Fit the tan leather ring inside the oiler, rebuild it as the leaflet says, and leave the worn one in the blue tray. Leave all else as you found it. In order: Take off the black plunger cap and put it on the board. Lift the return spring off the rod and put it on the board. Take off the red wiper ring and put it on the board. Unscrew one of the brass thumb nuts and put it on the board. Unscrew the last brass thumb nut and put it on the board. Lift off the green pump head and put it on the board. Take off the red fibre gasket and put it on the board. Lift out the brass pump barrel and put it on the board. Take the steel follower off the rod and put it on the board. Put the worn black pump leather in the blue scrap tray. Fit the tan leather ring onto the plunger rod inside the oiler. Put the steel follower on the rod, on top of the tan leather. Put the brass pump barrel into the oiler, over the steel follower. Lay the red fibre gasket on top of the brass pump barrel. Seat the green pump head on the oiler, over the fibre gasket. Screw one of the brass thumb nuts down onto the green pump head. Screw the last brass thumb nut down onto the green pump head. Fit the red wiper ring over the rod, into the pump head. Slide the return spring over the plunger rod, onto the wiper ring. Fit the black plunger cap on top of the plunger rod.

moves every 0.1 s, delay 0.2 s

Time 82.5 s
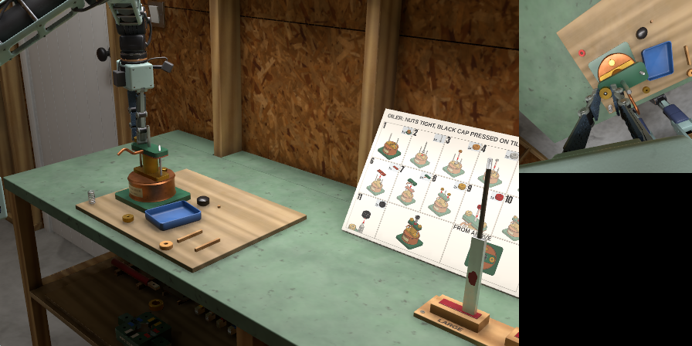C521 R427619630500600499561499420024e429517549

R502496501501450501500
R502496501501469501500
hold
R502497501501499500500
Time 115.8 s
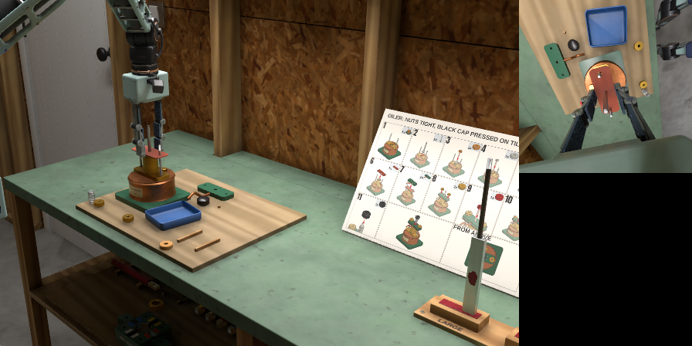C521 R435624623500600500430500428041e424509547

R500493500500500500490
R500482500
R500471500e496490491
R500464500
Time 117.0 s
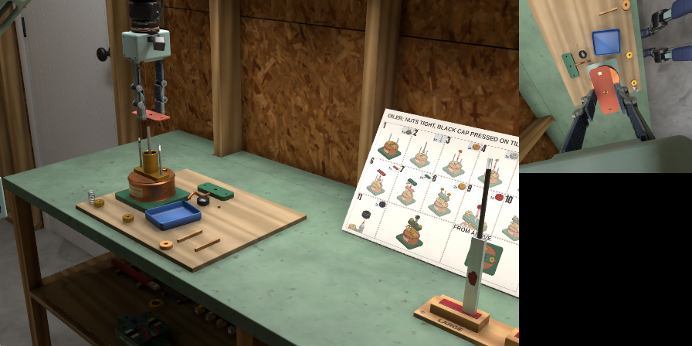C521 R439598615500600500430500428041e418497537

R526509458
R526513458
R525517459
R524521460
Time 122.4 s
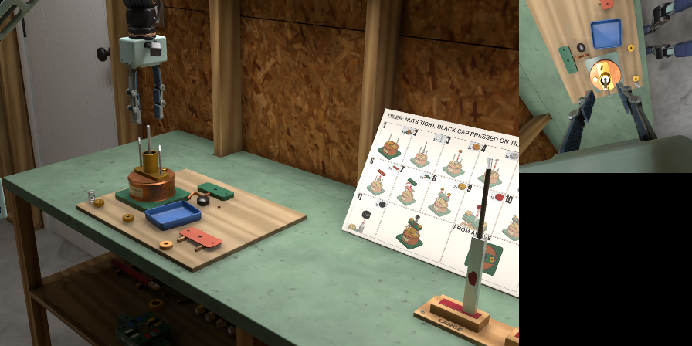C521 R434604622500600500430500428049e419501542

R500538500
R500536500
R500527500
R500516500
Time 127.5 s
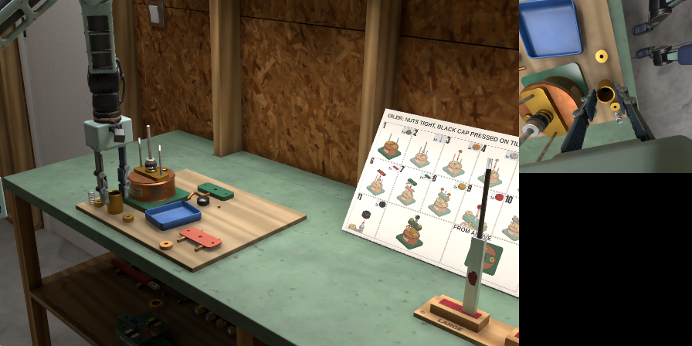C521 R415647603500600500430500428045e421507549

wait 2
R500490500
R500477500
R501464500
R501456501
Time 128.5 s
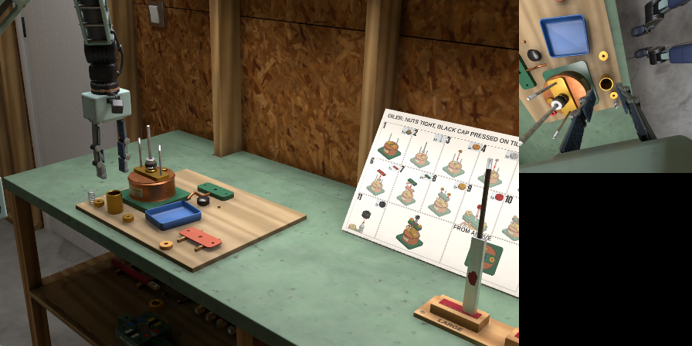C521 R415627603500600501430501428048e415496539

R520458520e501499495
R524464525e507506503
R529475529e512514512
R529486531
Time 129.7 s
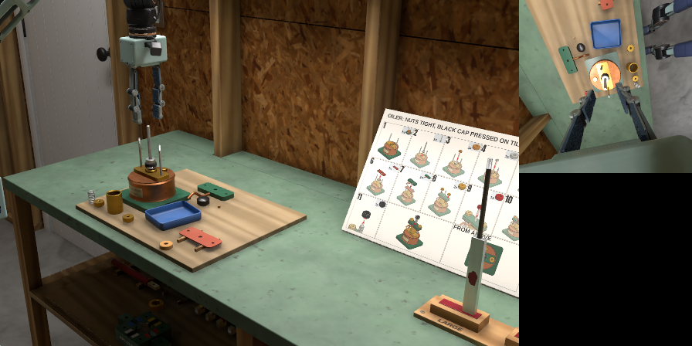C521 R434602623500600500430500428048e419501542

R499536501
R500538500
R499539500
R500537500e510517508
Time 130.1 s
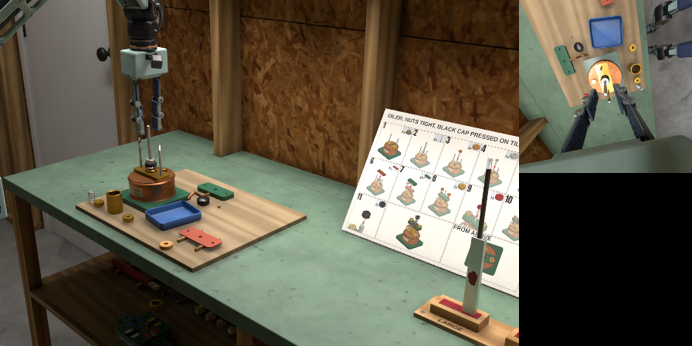C521 R435612623500600500430500428037e421504544

R500527500
R500517500
R500507500
hold
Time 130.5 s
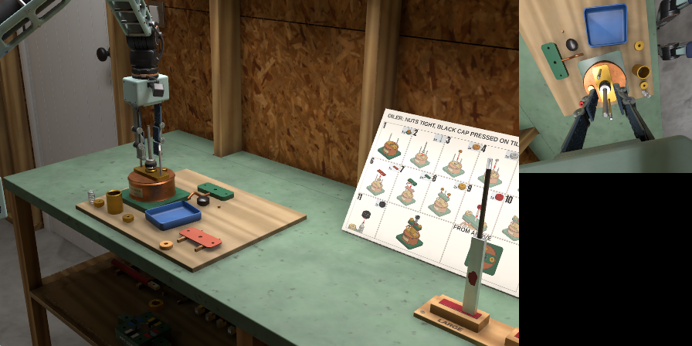C521 R434627623500600500430499428037e425511548

hold
R500500500
R500500500500500500463
hold
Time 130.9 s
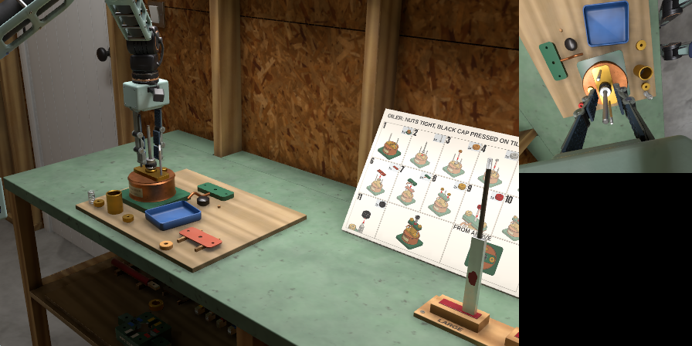C521 R434629623500600500430500428037e425512549

hold
hold
hold
hold
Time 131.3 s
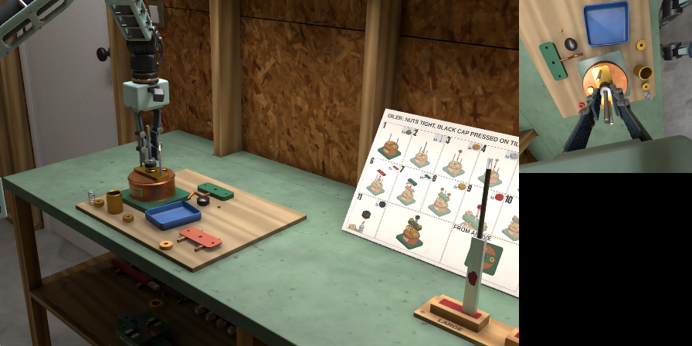C521 R434629623500600500430500428022e425512549

R500498500
R500490500
R500480500
R500472500
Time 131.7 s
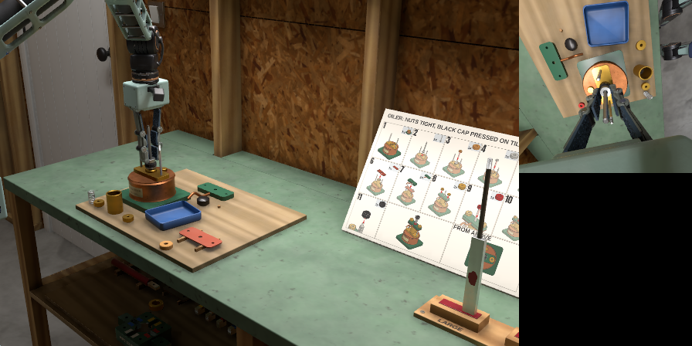C521 R434628623500600500430500428022e425512549

R500467500
R500464500
R500465500
R500465500
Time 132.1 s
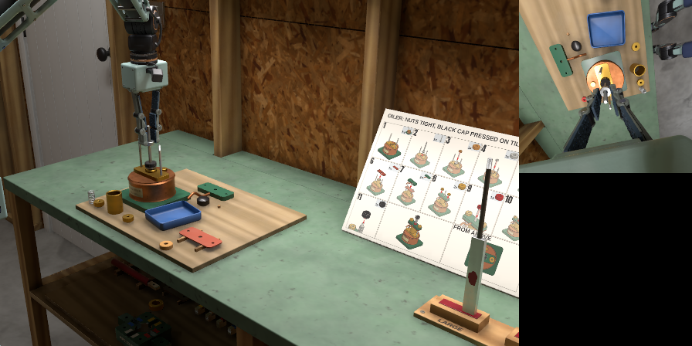C521 R434615622500600500430500428022e422506546

R501467501
R508474506
R515484513e505509507
R524501522e512522517
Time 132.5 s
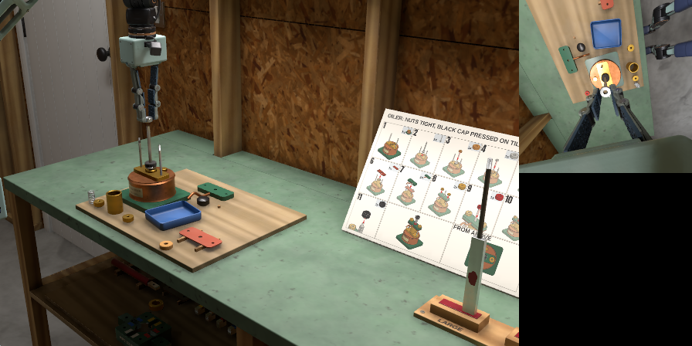C521 R435601623500600500430500428022e418500542

R530517527e515532525
R529532527
R524541522
R518546517
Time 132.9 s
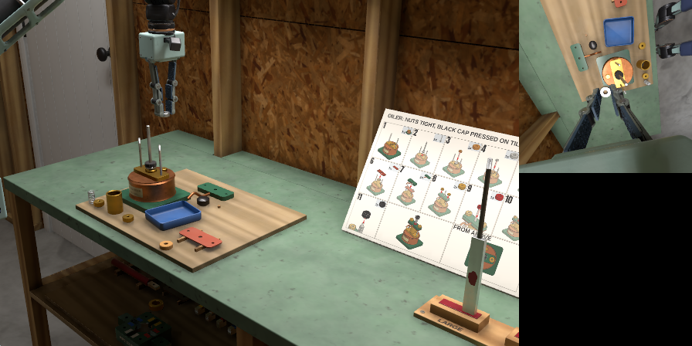C521 R446603632499600499430499428022e422509549

R515549513
R512552510
R508551507
R505553505501501499500
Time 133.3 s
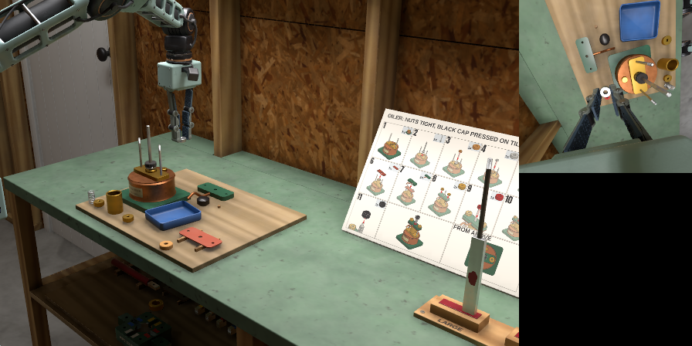C521 R453623639499600499430499428022e427525559

R504551504e506531508
R502544502
R501535501
R500523501
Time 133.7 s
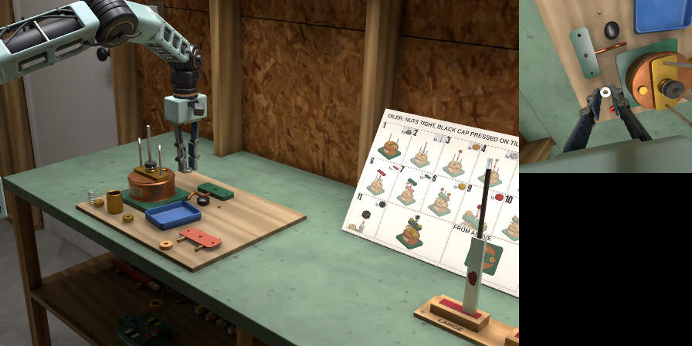C521 R455645641500600499430499429022e429539565

R500514500
R500507499
hold
hold
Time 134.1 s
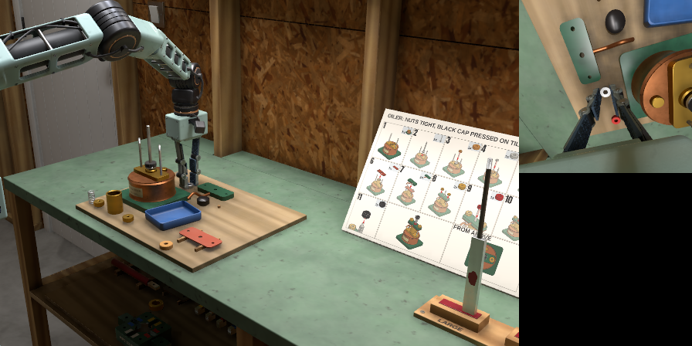C521 R456654641500600500430500429022e430545566

R500502500500500500515
hold
hold
hold
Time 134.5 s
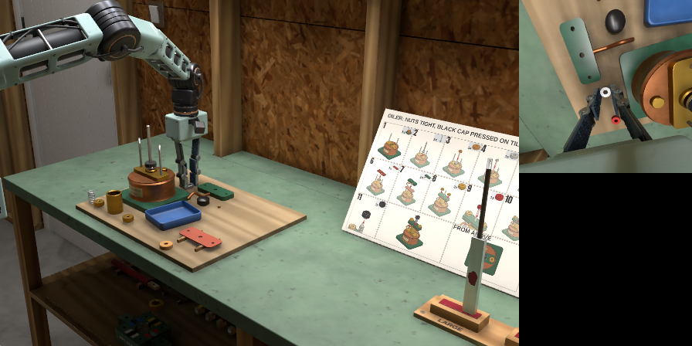C521 R455654641500600500430500429024e430545566

hold
hold
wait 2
R500487500
R500473500
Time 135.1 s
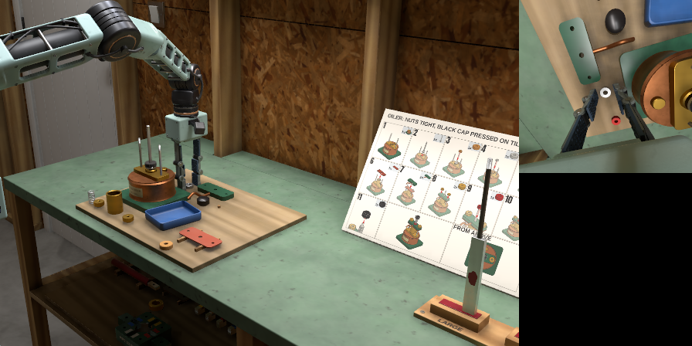C521 R455654641500600500430500429037e430546566

R499458499
R497449497
R496445496
R493445494e496469486
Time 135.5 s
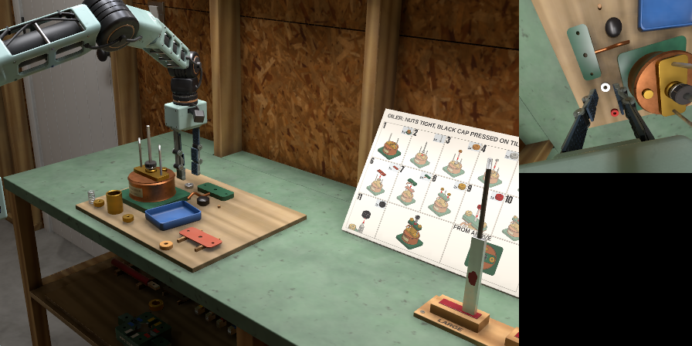C521 R455644641501600500430501429037e429538564

R490446491
R487448488
R481450484499499501500
R476456479
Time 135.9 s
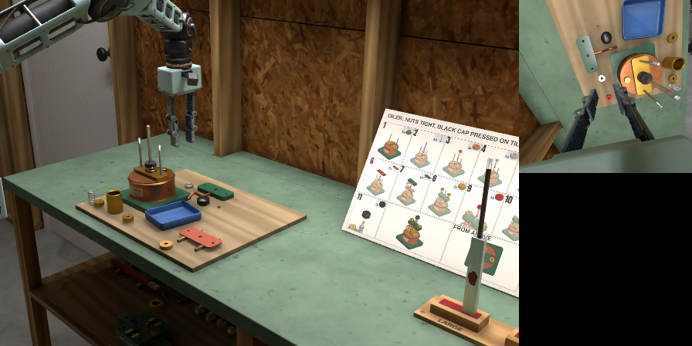C521 R452620639501600501430501429037e427523558

R470468473
R468480470
R474496477
R484509487
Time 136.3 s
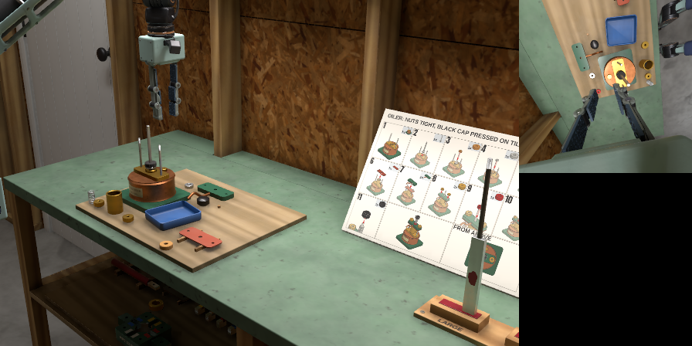C521 R442601630501600501430501428037e421506547

R493511494
hold
R500500499
R500500500500500500500
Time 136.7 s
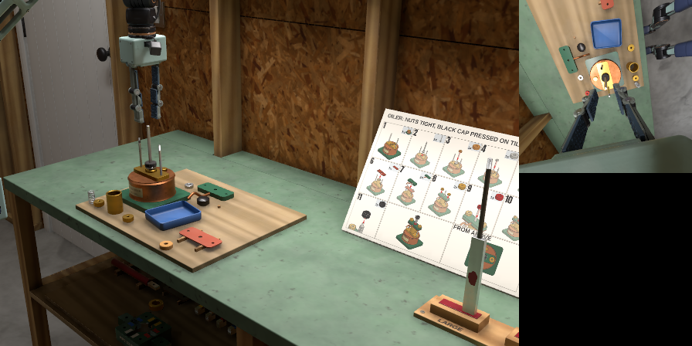C521 R434602623500600500430500428037e418500542

hold
R500502500
R500510500
R500519500e508509503
R500527501
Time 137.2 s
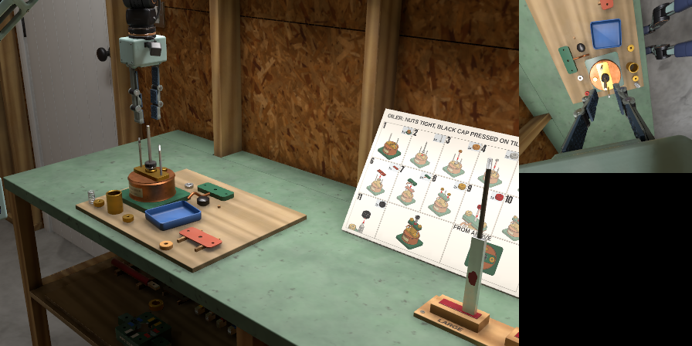C521 R434602623500600500430500428037e418500542

R500533500
R500535500
R499536500
R499533500
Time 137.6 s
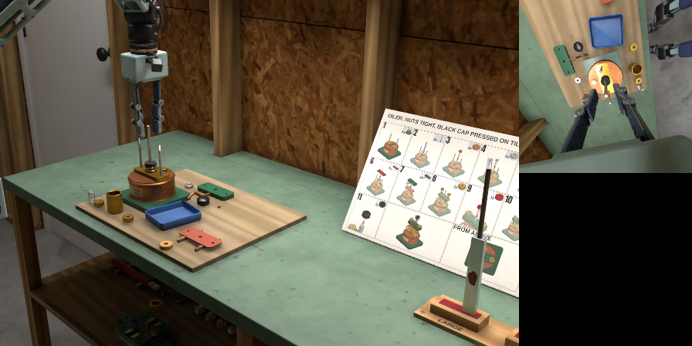C521 R435613623500600500430500429037e422505545

R500529500
R500520501
R500513500
R500506500
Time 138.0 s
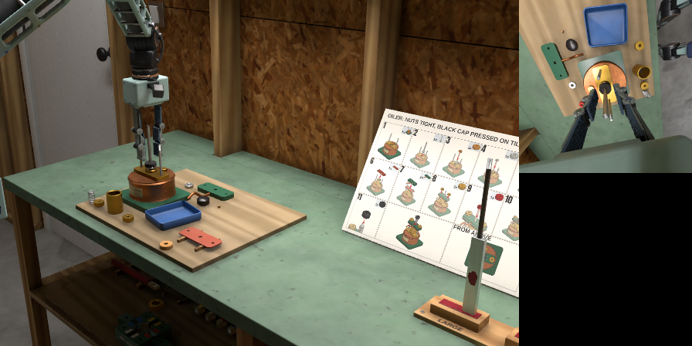C521 R434628623500600500430500428037e424511549

hold
R500500500
hold
R500500500500500500463
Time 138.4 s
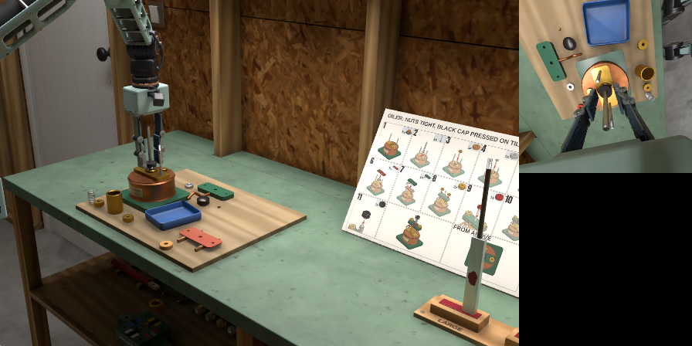C521 R434631623500600500430500428037e425513550

hold
hold
hold
hold
hold
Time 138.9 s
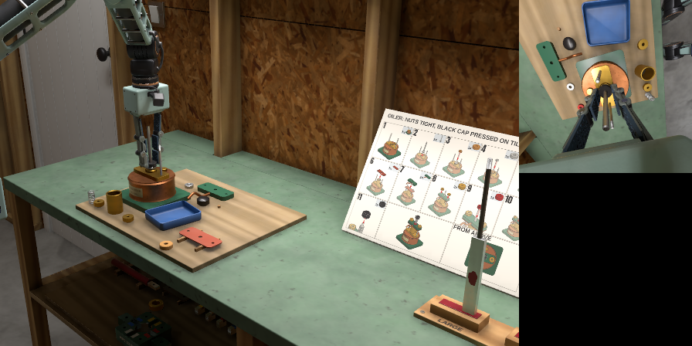C521 R434631623500600500430500428027e425513550

R500498500
R500488500
R500477500
R500468500
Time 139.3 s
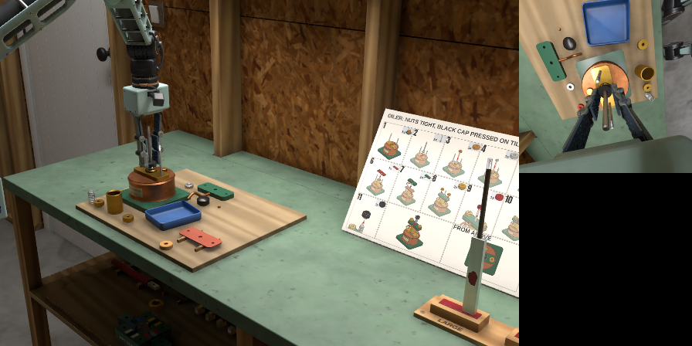C521 R434631623500600500430500428027e425513550

R501464499e495486488
R500462500
R501462500
R500463500
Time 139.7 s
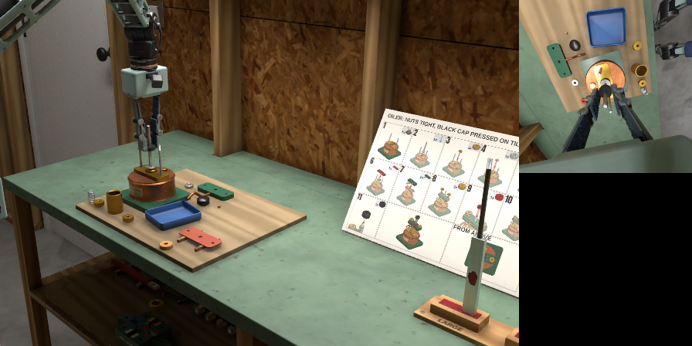C521 R434619623500600500430501428027e422507546

R501465499
R506472491
R510482482
R517495470
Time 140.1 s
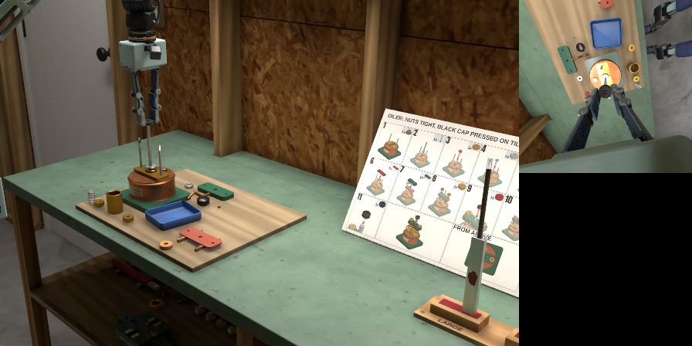C521 R435602622500600500430500428027e418500542

R522505462
R523516459e507497473
R520525463e510502478
R517534469e512507485
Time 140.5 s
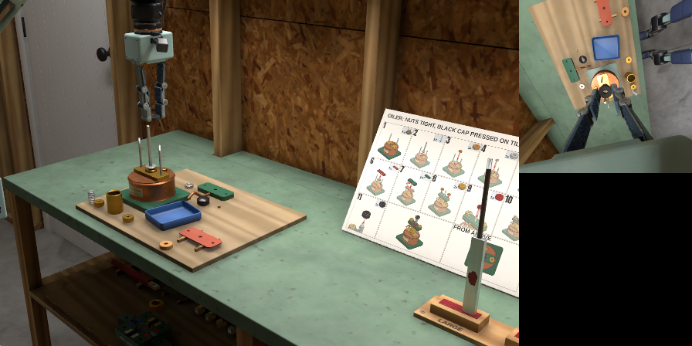C521 R441599610500600500430500429027e418496532

R515540474
R512543480
R509546485
R506548489
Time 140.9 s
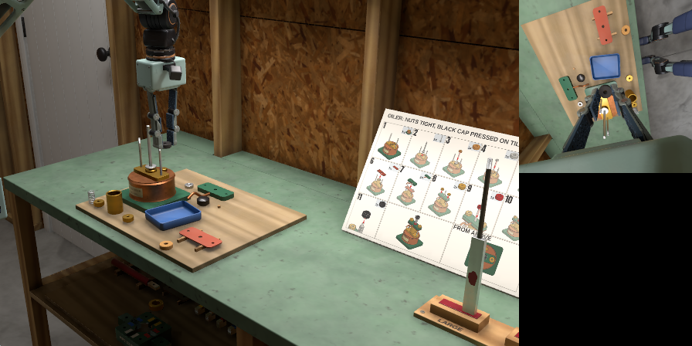C521 R449613596500600500430500428027e423498525

R504546493
R502537497
R500525499
R499512500
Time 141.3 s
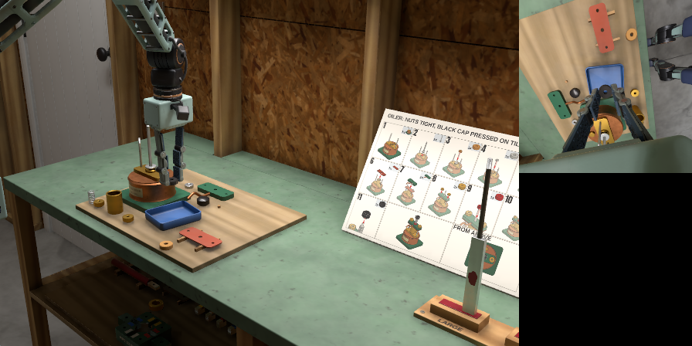C521 R452633591499600500430499428027e430507527

hold
hold
hold
R500509499
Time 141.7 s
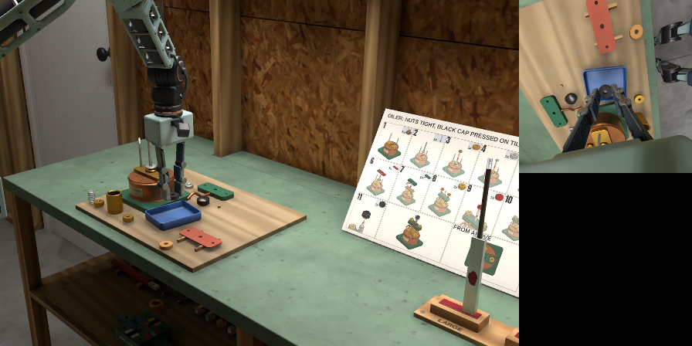C521 R452640591500600500430500428027e432510530

R500519498e508512503
R500525499
R500526500
R499521500
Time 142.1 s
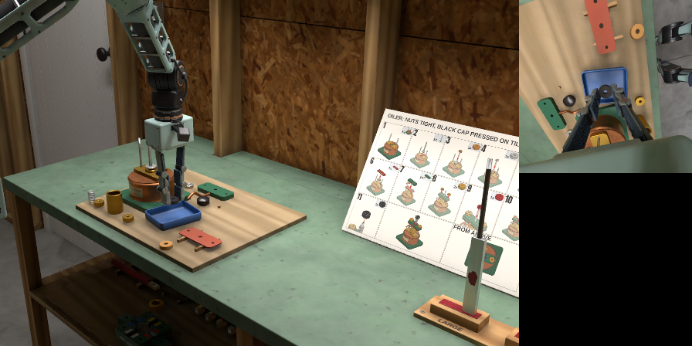C521 R452644590500600500430500428027e433513530

R500513501
hold
R500501500
hold
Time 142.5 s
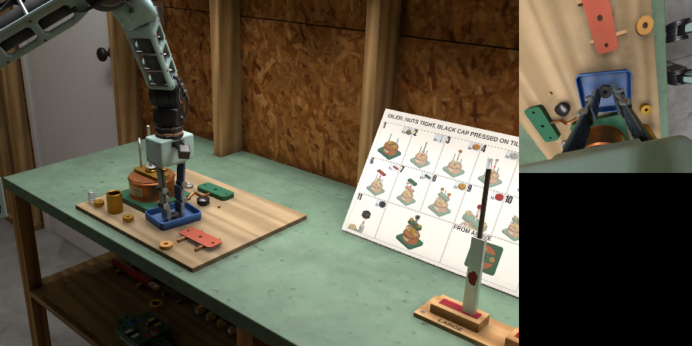C521 R452653590500600500430500428027e436518533

hold
R500500500500500500510
hold
hold
